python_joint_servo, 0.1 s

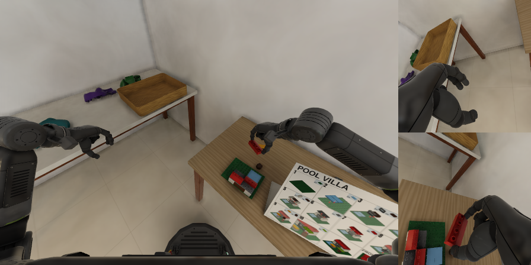R joints 43 64 -41 127 59 -74 33, 410 -244 290, -2 0 -100, 94 33 -2, 39, tips 15 9 125, 15 82 125, 6 45 63, -10 43 55, -22 41 50. L joints 8 46 21 126 59 -98 2, 372 370 312, 1 0 -100, -97 26 -1, 50, tips 15 -14 125, 24 -79 125, 6 -79 125, -10 -40 66, -22 -39 59. Torso joints 376. Base. Head 0 47. Camera 71 0 728, 68 0 -73, 0 -100 0
right.servo_j([0.746, 1.124, -0.712, 2.212, 1.022, -1.296, 0.581])
right.gripper.move(0.039)
right.move_thumb(0.015, 0.009, 0.125)
right.move_index(0.015, 0.082, 0.125)
right.move_middle(0.006, 0.045, 0.063)
right.move_ring(-0.010, 0.043, 0.055)
right.move_little(-0.022, 0.041, 0.050)
left.servo_j([0.138, 0.801, 0.362, 2.192, 1.037, -1.708, 0.040])
left.gripper.move(0.050)
left.move_thumb(0.015, -0.014, 0.125)
left.move_index(0.024, -0.079, 0.125)
left.move_middle(0.006, -0.079, 0.125)
left.move_ring(-0.010, -0.040, 0.066)
left.move_little(-0.022, -0.039, 0.059)
torso.move(0.376)
base.move(0.000, 0.000, 0.000)
head.move(0.000, 0.820)

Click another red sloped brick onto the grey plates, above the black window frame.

right.servo_j([0.676, 1.108, -0.760, 2.160, 1.015, -1.193, 0.442])
right.gripper.move(0.024)
right.move_thumb(0.016, 0.030, 0.123)
right.move_index(0.017, 0.063, 0.123)
left.move_ring(-0.010, -0.041, 0.066)
left.move_little(-0.021, -0.040, 0.059)
